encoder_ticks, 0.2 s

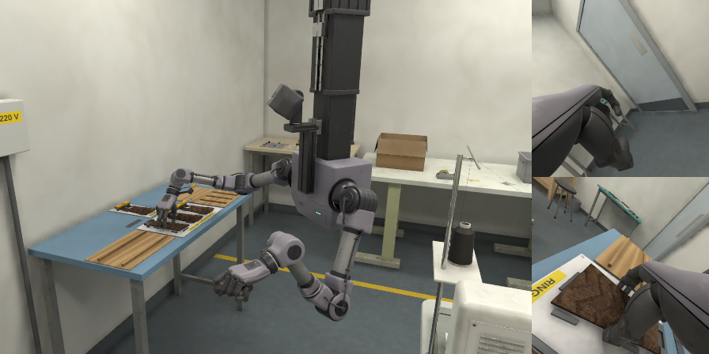R joints 20 63 77 93 -78 -53, 492 -577 18, 7 6 -100, 74 67 9, 71, tips 15 3 124, 24 90 125, 5 88 125, -12 42 56, -28 40 51. L joints 18 11 131 7 -83 7, 548 301 132, 47 0 -88, -88 0 -47, 23, tips 15 -20 108, 23 -72 109, 5 -44 74, -11 -40 66, -27 -37 60. Torso joints 318. Base. Camera 917 1219 773, -45 -85 -28, -89 46 1
2279,2762,2924,3104,1158,1440,71,15,3,124,24,90,125,5,88,125,-12,42,56,-28,40,51,2255,2171,3533,2132,1101,2129,23,15,-20,108,23,-72,109,5,-44,74,-11,-40,66,-27,-37,60,318,0,0,2048

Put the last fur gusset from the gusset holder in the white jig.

2271,2765,2930,3103,1168,1438,56,15,19,124,24,83,125,5,81,124,-12,42,56,-28,40,51,2255,2171,3533,2132,1101,2129,23,15,-20,108,23,-72,109,5,-44,74,-12,-40,66,-27,-37,60,318,0,0,2048
